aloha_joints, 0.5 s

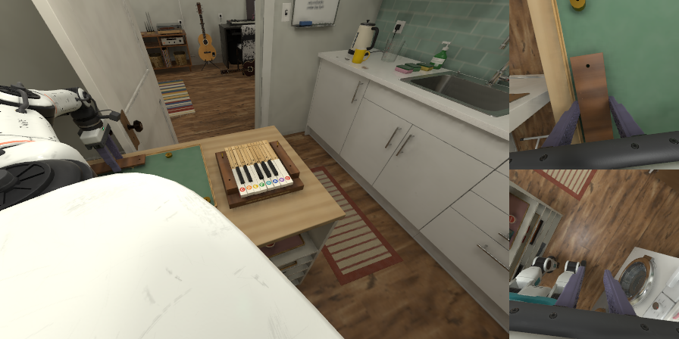R joints 88 70 -57 129 -69 114 -116, 310 -290 1075, 0 0 -100, -1 -100 0, 40. L joints 89 99 -124 32 -59 72 -94, 87 831 848, 0 0 -100, -37 -93 0, 59. Torso joints 374. Base. Head 48 44. Camera 125 61 1346, 48 53 -70, 75 -67 0
[1.546, 1.733, -2.164, 0.557, -1.027, 1.262, -1.644, 0.46, 1.541, 1.219, -0.999, 2.258, -1.212, 1.984, -2.023, 0.31, 0.374, 0.000, 0.000, 0.000, 0.842, 0.771]

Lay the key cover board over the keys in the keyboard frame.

[1.337, 1.853, -1.561, 0.760, -1.371, 1.470, -1.483, 0.38, 1.541, 1.219, -1.000, 2.257, -1.213, 1.984, -2.024, 0.31, 0.374, 0.000, 0.000, 0.000, 0.841, 0.771]
